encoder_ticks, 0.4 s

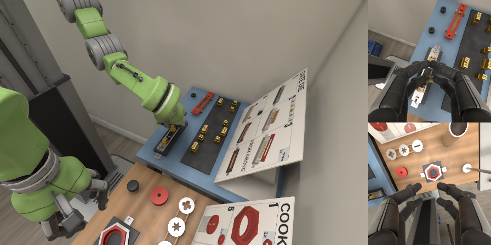R joints 3 -35 76 74 123 147 -138, 425 -211 192, 4 3 -100, -24 -97 -4, 30, tips 18 -23 147, 18 22 146, -18 22 146, -18 -23 147. L joints -23 -9 45 61 48 -165 -70, 415 163 103, -18 51 -84, 94 33 1, 0, tips 18 7 146, 18 -6 146, -18 -13 147, -18 13 146. Torso joints 843. Base. Camera 645 -232 566, -29 63 -72, 90 44 2
2088,1646,2918,2886,3442,3722,475,30,18,-23,147,18,22,146,-18,22,146,-18,-23,147,1781,1949,2562,2745,2596,170,1247,0,18,7,146,18,-6,146,-18,-13,147,-18,13,146,843,0,0,2048

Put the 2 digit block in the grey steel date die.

2088,1648,2917,2885,3443,3721,475,30,18,-23,147,18,23,147,-18,23,147,-18,-23,147,1674,1973,2407,2875,2446,223,1071,0,18,5,145,18,-3,144,-18,-7,145,-18,7,144,843,0,0,2048
